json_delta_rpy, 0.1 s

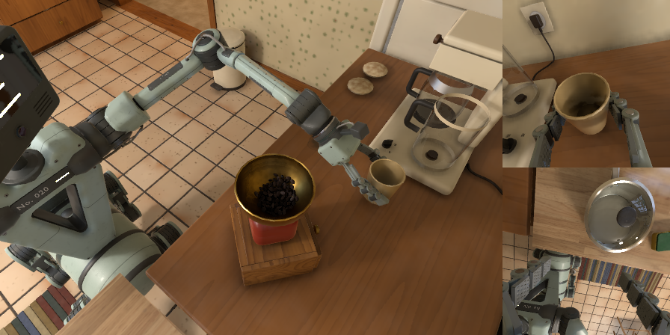R 467 -215 1115, 0 0 -100, 0 -100 0, 116. L 743 466 962, 86 9 -50, 10 -99 0, 63. Camera 765 -1 1537, -39 46 -80, 78 63 -2

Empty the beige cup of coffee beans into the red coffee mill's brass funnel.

{"left": {"position": {"x": -0.5, "y": -0.3, "z": -6.1}, "grip": 0.42}}
